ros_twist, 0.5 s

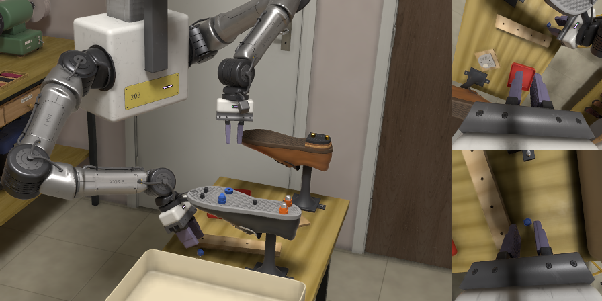R 471 -191 48, 50 24 -83, 43 -90 -1, 27. L 442 -21 270, 18 -19 -96, -71 -70 0, 18. Base. Camera 1586 -1257 1004, -63 66 -42, 72 70 3

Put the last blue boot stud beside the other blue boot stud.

right_twist: {linear: {x: 0.014, y: 0.006, z: -0.014}, angular: {x: 0.00, y: -0.01, z: -0.01}}
right_gripper: {position: 0.027}
left_twist: {linear: {x: 0.000, y: 0.000, z: 0.000}, angular: {x: 0.00, y: 0.00, z: 0.00}}
left_gripper: {position: 0.018}
cmd_vel: {linear: {x: 0.000, y: 0.000}, angular: {z: 0.000}}
